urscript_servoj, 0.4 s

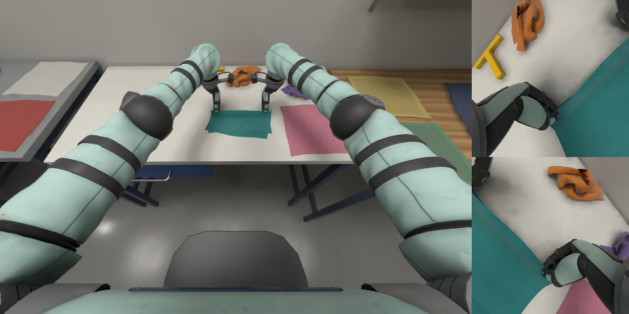R joints 86 23 -59 36 100 -98 58, 643 -122 841, -51 0 -86, 86 0 -51, 0, tips 14 36 102, 18 48 104, 3 48 104. L joints 88 9 -36 18 77 -98 51, 647 78 838, -52 0 -86, -86 0 52, 0, tips 14 -35 102, 18 -47 104, 4 -49 104. Torso joints 203. Base. Head 0 50. Camera 160 -1 1306, 50 0 -87, 0 -100 0
servoj([1.4928, 0.4044, -1.0308, 0.6319, 1.7422, -1.7062, 1.0165]) # right
rq_move(255) # right
set_thumb([0.014, 0.036, 0.102]) # right
set_index([0.018, 0.048, 0.104]) # right
set_middle([0.003, 0.048, 0.104]) # right
servoj([1.5413, 0.1596, -0.6262, 0.3094, 1.3469, -1.7120, 0.8986]) # left
rq_move(254) # left
set_thumb([0.014, -0.035, 0.102]) # left
set_index([0.018, -0.047, 0.104]) # left
set_middle([0.004, -0.049, 0.104]) # left
set_torso([0.203])
set_base([0.000, 0.000, 0.0000])
set_head([-0.0006, 0.8726])

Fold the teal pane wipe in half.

servoj([1.4507, 0.4940, -1.0540, 0.8474, 1.6752, -1.6454, 1.1139]) # right
rq_move(223) # right
set_thumb([0.013, 0.026, 0.104]) # right
set_index([0.018, 0.052, 0.105]) # right
set_middle([0.003, 0.052, 0.105]) # right
servoj([1.3977, 0.2710, -0.6601, 0.7009, 1.3430, -1.7951, 1.0985]) # left
rq_move(222) # left
set_thumb([0.013, -0.026, 0.104]) # left
set_index([0.018, -0.053, 0.105]) # left
set_middle([0.004, -0.053, 0.105]) # left
set_base([0.000, 0.000, -0.0002])
